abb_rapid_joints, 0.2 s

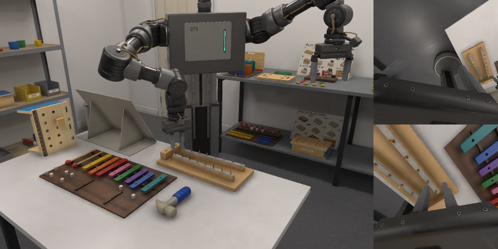R joints 81 25 -114 123 -70 -22 -14, 367 -180 106, 0 0 -100, 34 -94 0, 30. L joints 129 38 -130 97 -72 28 143, 537 354 401, 0 0 -100, 0 -100 0, 110. Torso joints 814. Base. Camera 1507 -284 643, -93 12 -36, 14 99 -3
T_ROB_R: MoveAbsJ [80.8,25.2,-114.4,123.1,-70.0,-22.4,-14.2], vmax, fine, tool0;
T_ROB_R: g_MoveTo 29.8;
T_ROB_L: MoveAbsJ [129.5,37.5,-130.3,97.1,-72.5,28.4,143.0], vmax, fine, tool0;
T_ROB_L: g_MoveTo 110.0;
Set_torso [814.4];
Set_base [0.0,0.0,0.0];

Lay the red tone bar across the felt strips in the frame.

T_ROB_R: MoveAbsJ [80.7,33.7,-114.9,125.5,-69.0,-23.7,-9.8], vmax, fine, tool0;
T_ROB_L: MoveAbsJ [129.5,37.5,-130.3,97.2,-72.4,28.4,143.1], vmax, fine, tool0;
